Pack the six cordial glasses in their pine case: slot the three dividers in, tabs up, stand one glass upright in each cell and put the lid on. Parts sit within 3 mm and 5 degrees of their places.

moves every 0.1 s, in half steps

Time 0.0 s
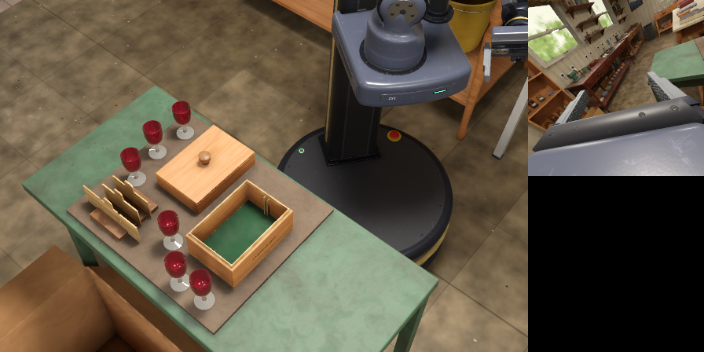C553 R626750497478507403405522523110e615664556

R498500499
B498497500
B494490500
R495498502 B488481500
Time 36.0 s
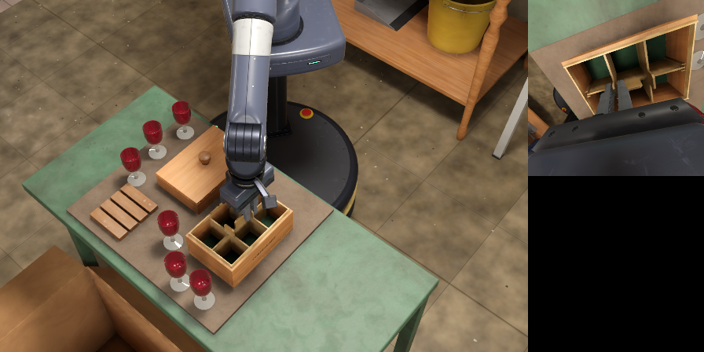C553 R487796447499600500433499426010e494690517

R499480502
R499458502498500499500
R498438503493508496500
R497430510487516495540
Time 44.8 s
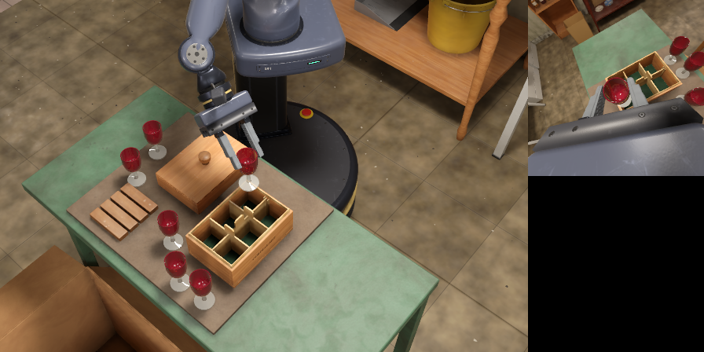C553 R489766458542568440418500443042e485666547

R550508444500478500500
R536510461498482499500
R521512475498488499500
R510508490
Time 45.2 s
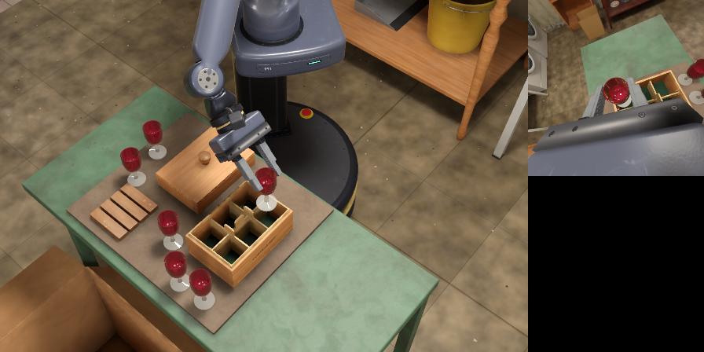C553 R498768447550569447428500431042e486672538

R503502499500498500500
hold
hold
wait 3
R498498503
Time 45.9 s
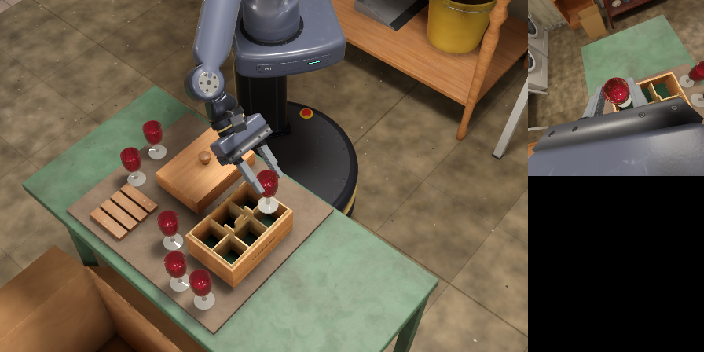C553 R499769446551569448429500430042e486672537

hold
hold
hold
R502518501
R502542501498500499500
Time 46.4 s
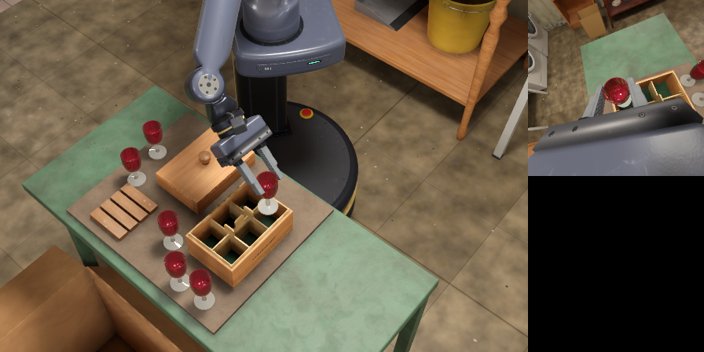C553 R499772446551568448429500430042e486673536

R500562500
R499574502
R499564502
R499548502
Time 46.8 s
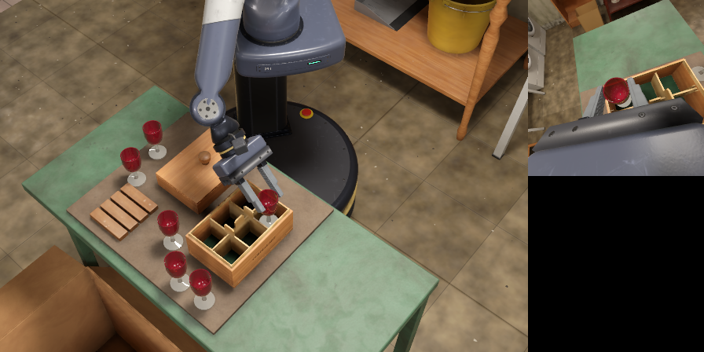C553 R499785446552568448429500430042e483680529

R501534503
R502526501
hold
R499502502500500500510
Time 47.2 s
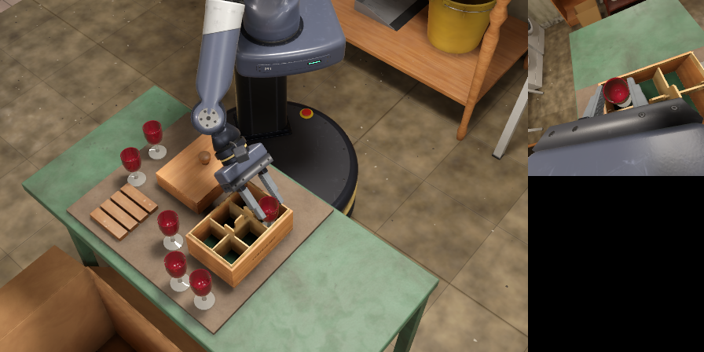C553 R499791446551568448429500430042e483683525

R499498502500500500508
hold
hold
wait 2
R499480502
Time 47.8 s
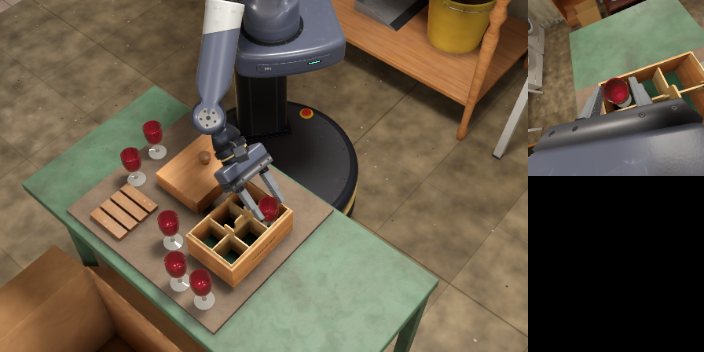C553 R499791446551568448429500430050e482683525

R499456502500502500500
R492432493498508499500
R484420484497514498508
R463426463497518498500
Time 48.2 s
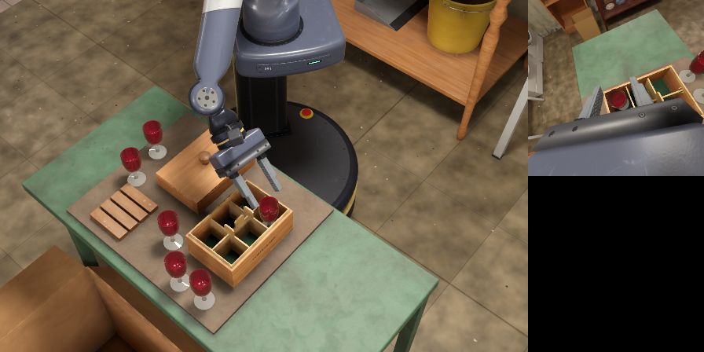C553 R496776443548567443424500435056e484676532

R447444443497520498500
R437470430497520498500
R432488425497518498500
R430496421495516497500
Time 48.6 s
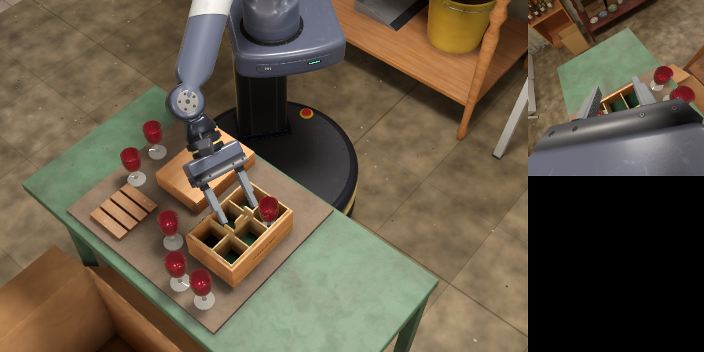C553 R482770427540565435415500447058e481679530

R428500420495518497500
R429510423497520498500
R434524430497520498500
R450544446495518497500
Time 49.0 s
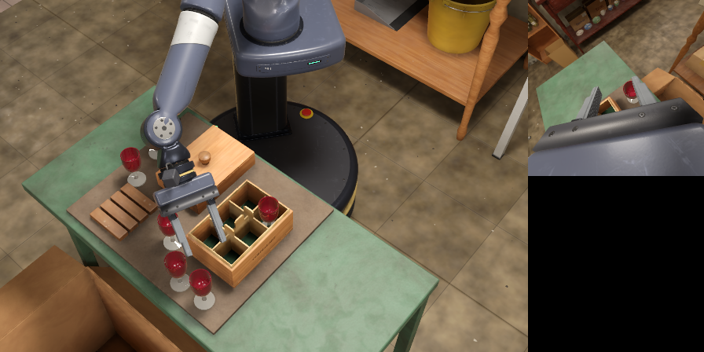C553 R469773412533563429409500458058e475691521

R467560465494518499500
R482554483496514500500
R494538494498508499500
R500518500498504499500
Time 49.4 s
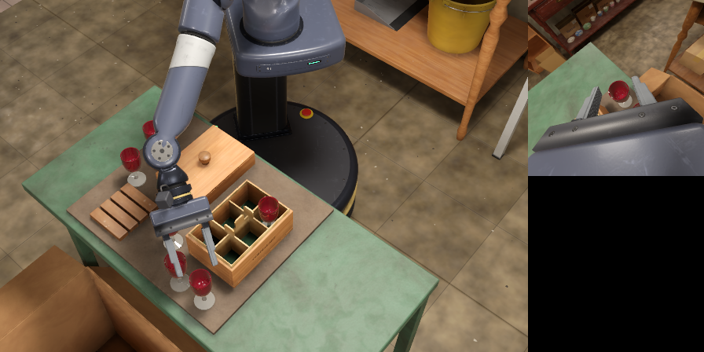C553 R464785407527560425406501467058e472699516

R501506503
hold
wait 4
R502496501
hold
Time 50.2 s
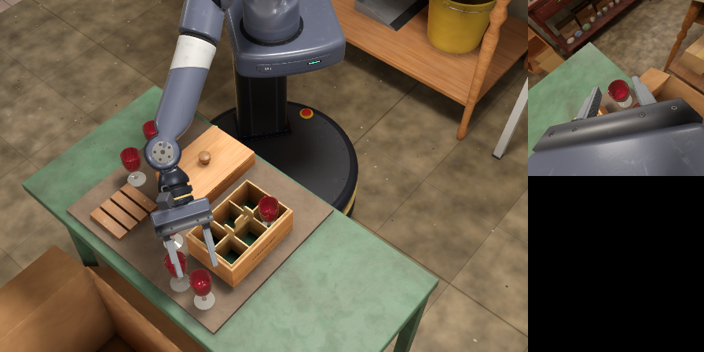C553 R464785407526560424405501467058e473700516

hold
R501498503
hold
R502504501
R503516495
R505524491
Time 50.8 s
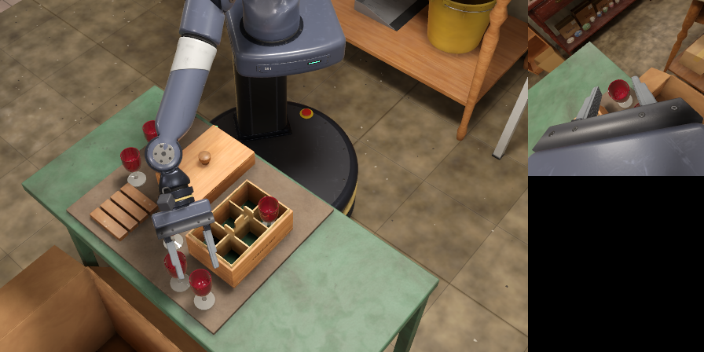C553 R464787406526560424405501467058e473701515

R505526491
R504524493
R501520494499502502500
R502514497
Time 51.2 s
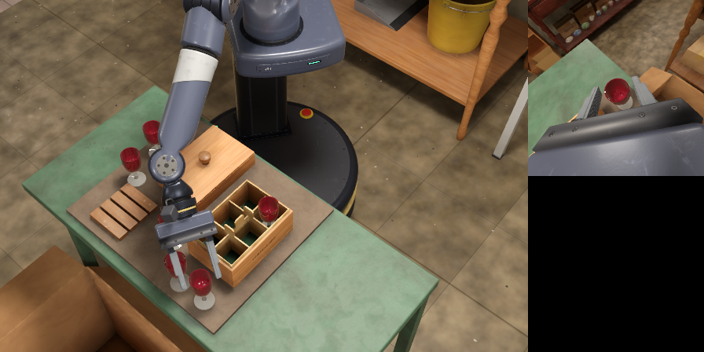C553 R465792404526560424405501468058e473705512

hold
hold
R499498502500500500460
R499498502500500500460
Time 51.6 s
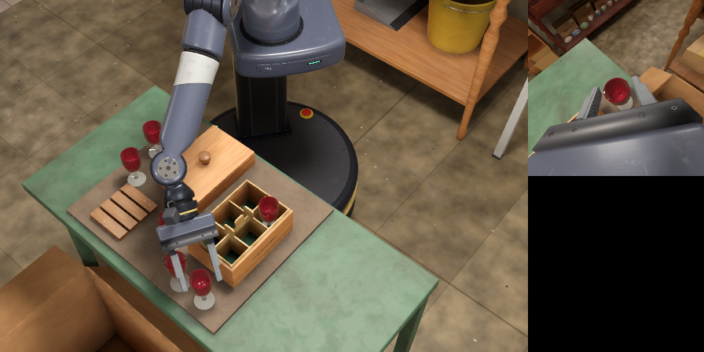C553 R465793404525560424405500468058e473706512

R499498502500500500460
R501496503500500500460
R501498503500500500490
R501498503500500500490
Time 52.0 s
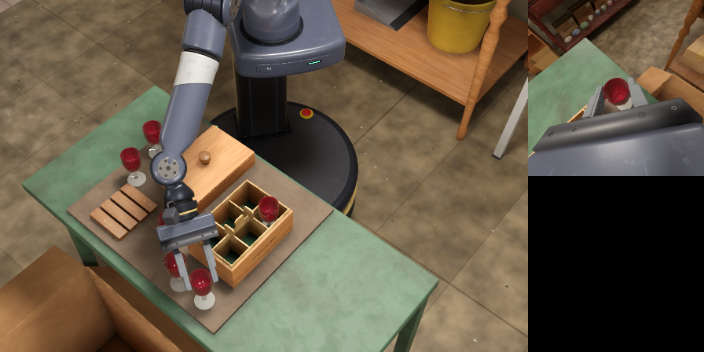C553 R465793404526560424405500468042e473706512

R499498502500500500490
hold
hold
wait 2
R501476503
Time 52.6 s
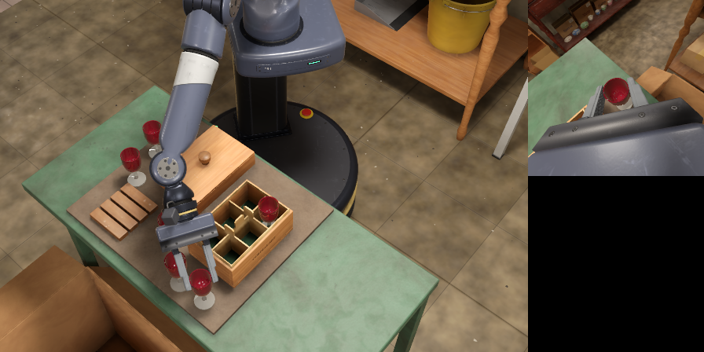C553 R465793404526560424405500468042e473706512

R502452504
R506426510
R512414519
R524410534
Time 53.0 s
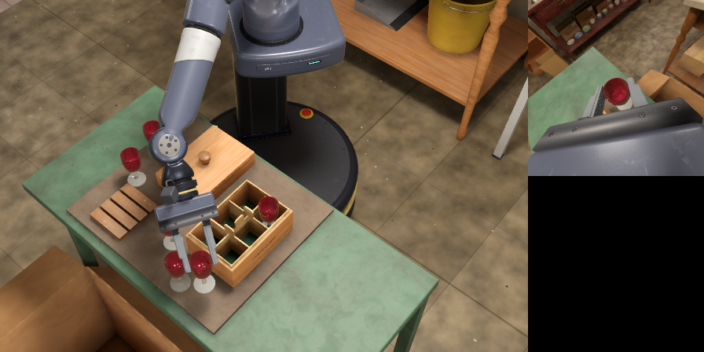C553 R466779406525560424405500468042e475696517

R538422551
R547444563
R549470567
R540486555
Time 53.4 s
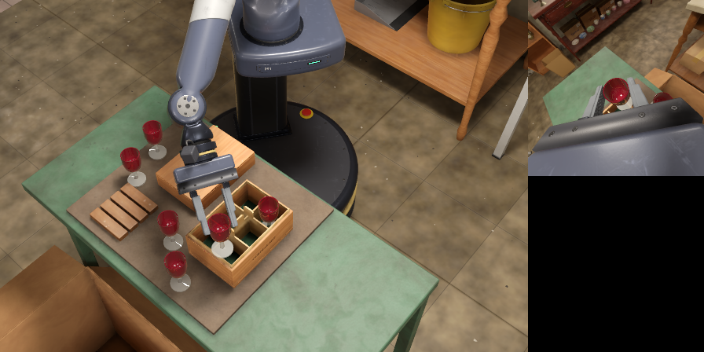C553 R477766420525560424405500468042e481681528

R527494538
R514500520
hold
hold
R499498502
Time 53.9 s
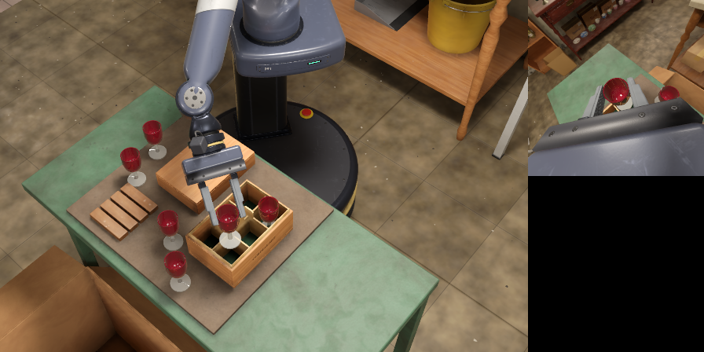C553 R479766423526560424405500468042e483678531

hold
hold
R499514502
R498534499
R498552499
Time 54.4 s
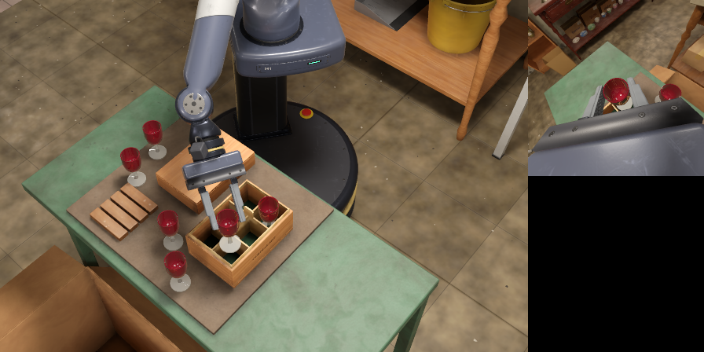C553 R479770423525560425405500468042e483679529

R499564502
R499566502
R499562502
R501548503
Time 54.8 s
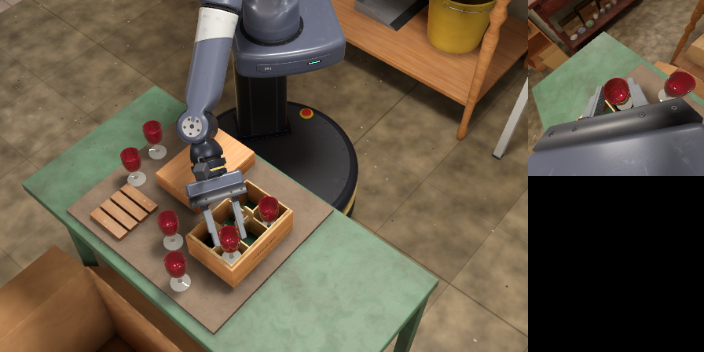C553 R479786423526561425405500468042e480687523

R501534503
R501524503
R499518502
R499510502
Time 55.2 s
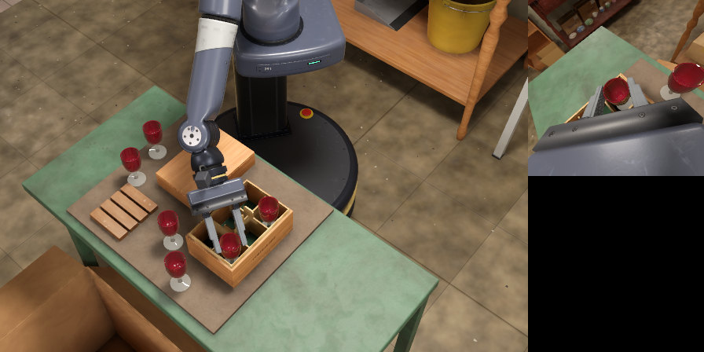C553 R479791423526561425405500468042e480690520

R499502502499500497510
R501498503498500499507
R502498501500500500500
R502498501
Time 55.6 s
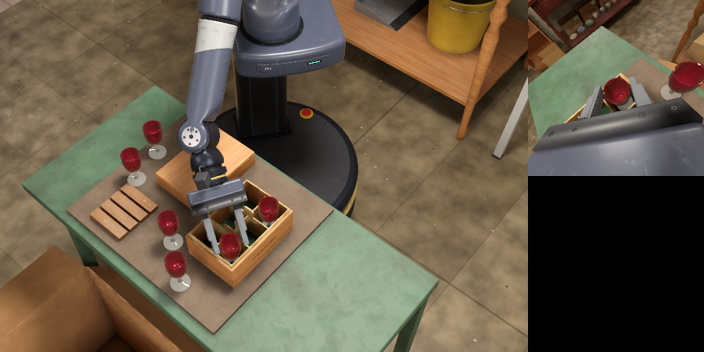C553 R479791423526560425405501468049e479691519

hold
hold
R499478502
R499454502
R490430501502504501500
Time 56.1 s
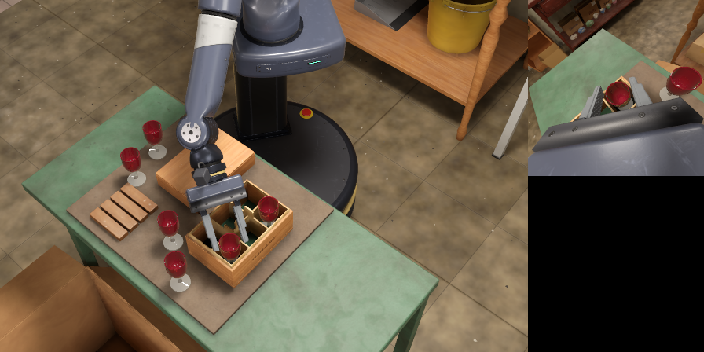C553 R479787423526560424405501468049e480688522

R478418499503508502509
R449422492503508502500
R425446487502508501500
R407480482502510501500
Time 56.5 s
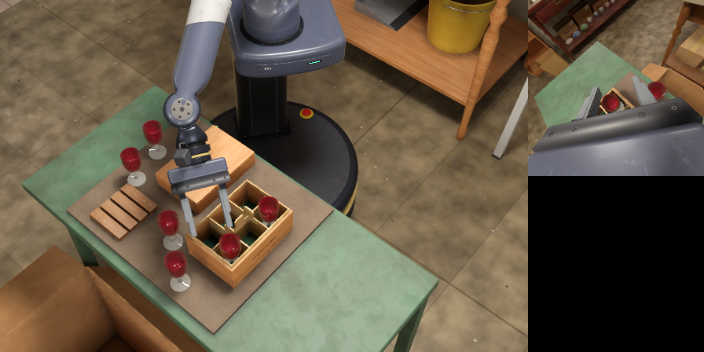C553 R471773421521562424404500473058e478682528

R409512483503510502500
R426544488503510502500
R451562493502508501500
R474558497502506501500
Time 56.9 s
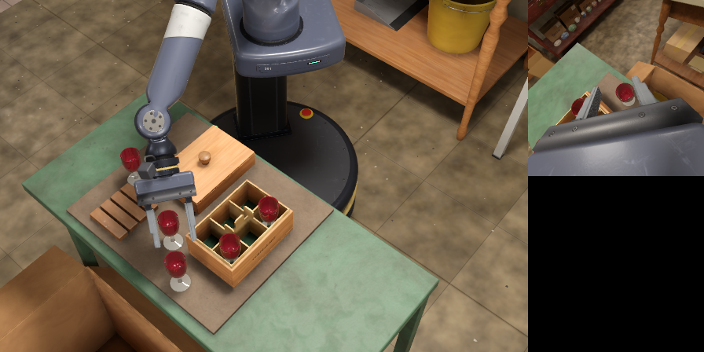C553 R452780418515564425402500480058e471690523

R489540499500504500500
R499520502
hold
hold
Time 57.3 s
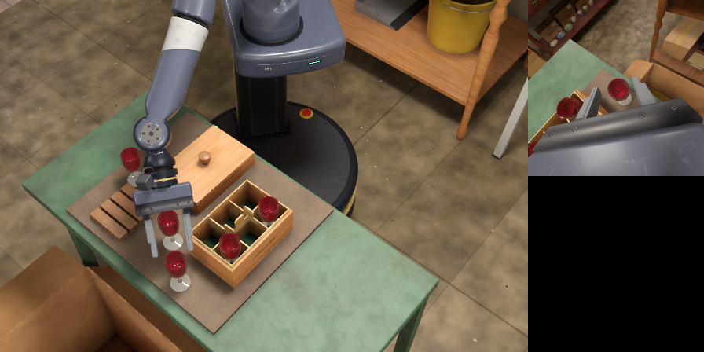C553 R451785418514564425402500482058e470693521

hold
R502508497
R503520490
R502526488
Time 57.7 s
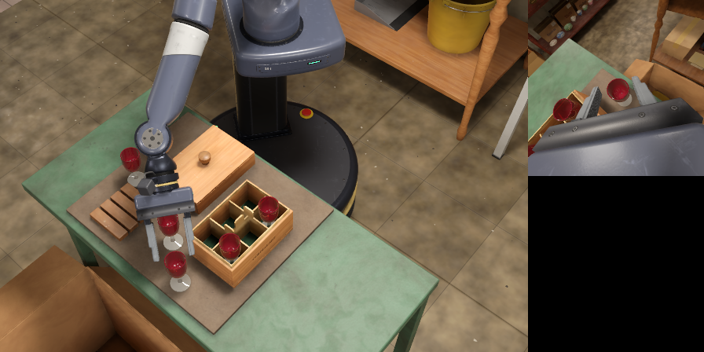C553 R451788416514564425402500482058e470695520

R501524489
R502520492
R502518497
R501510498
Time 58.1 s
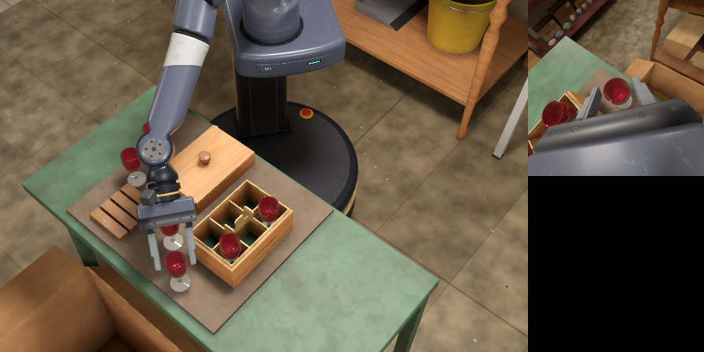C553 R452793414514564425402500482058e469699517

hold
hold
R501496503500500500460
R501498503500500500460
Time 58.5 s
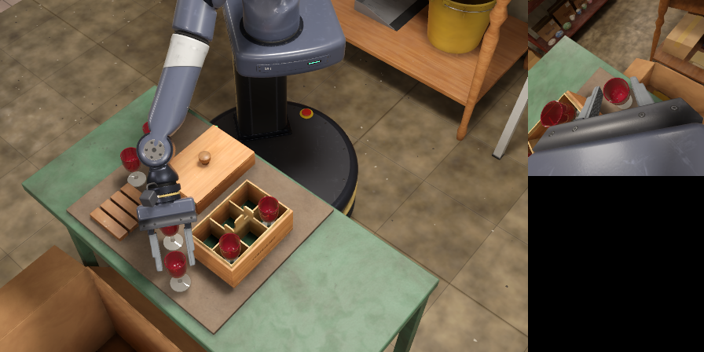C553 R452793414514564425402500482049e469700517

R501498503500500500460
R501498503500500500460
R499498502500500500490
R499498502500500500490
R499498502500500500490
hold
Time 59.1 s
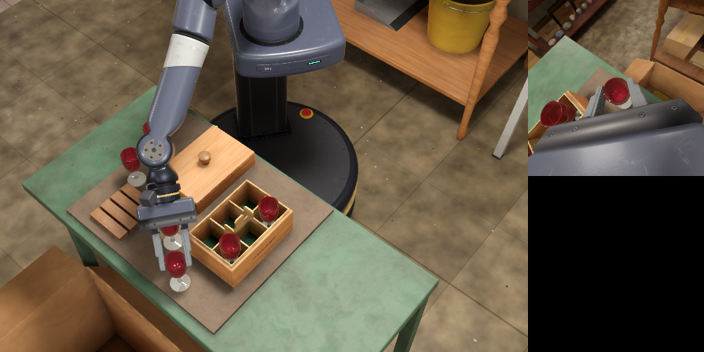C553 R452793414514564425402500482041e469700517

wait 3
R502478501499498502500
R503456502499494502500
R510430506500484500500
R517416510501474498500
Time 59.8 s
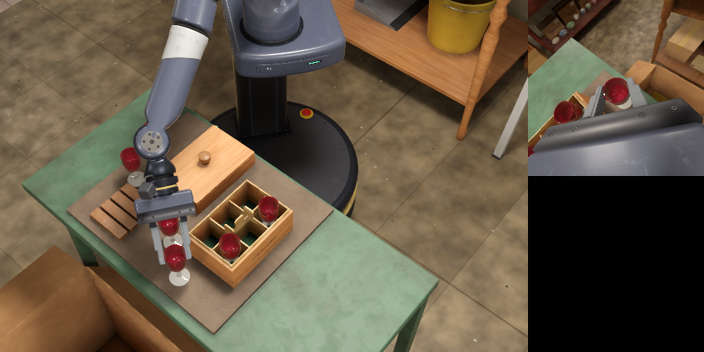C553 R453785414518564425403500476041e469695520

R530412519501468498500
R545416526500466500500
R563428536500464500500
R577450543500464500500
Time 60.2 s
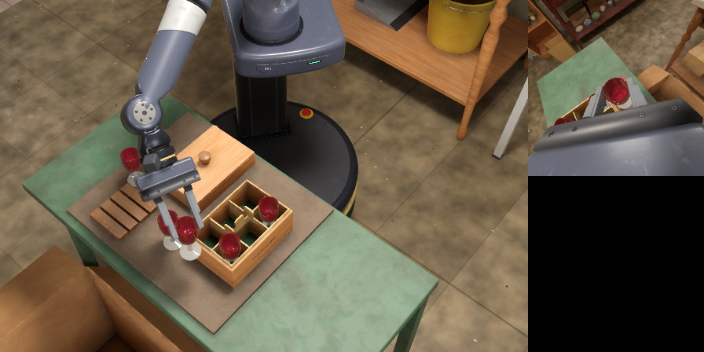C553 R460769418534565431410500456041e472687526

R588470548500466500500
R595486552501468498500
R590498551501470498500
R577506543499474497500
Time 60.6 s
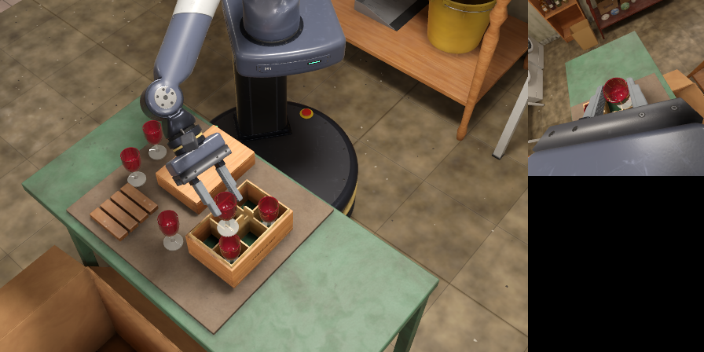C553 R479763429550565442424500435041e477680530

R556512532498480499500
R532512520500486500500
R515508511500492500500
hold
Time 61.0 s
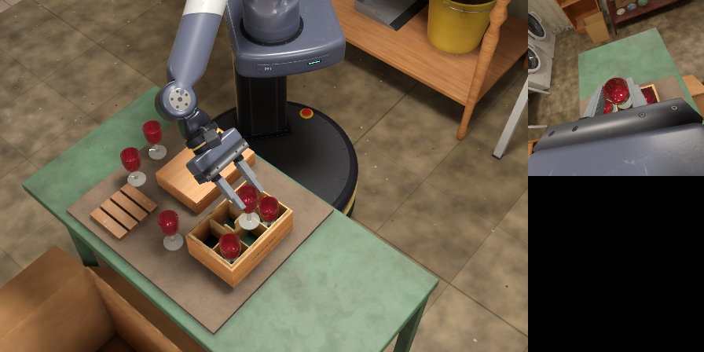C553 R490766435557564449433500425041e479680530

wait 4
R499500502
hold
R499498502
hold
hold
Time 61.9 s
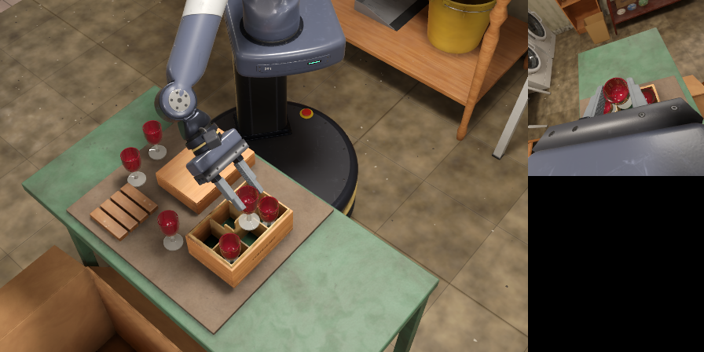C553 R490767435557564449434500425041e479680530

R499514502
R501532503
R501552503501500498500
R501564503
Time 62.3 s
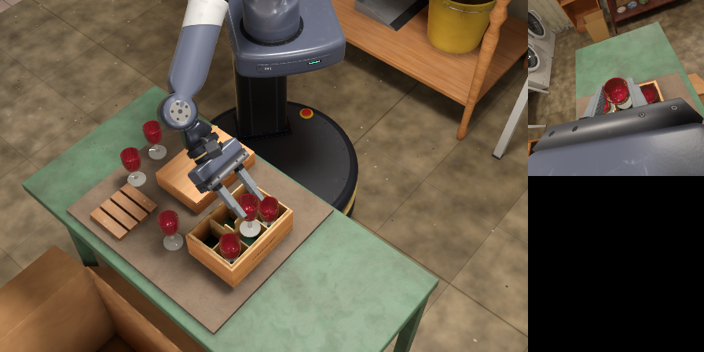C553 R490775435558564450434501425041e478683527

R499568502
R499562502
R499548502
R501536503
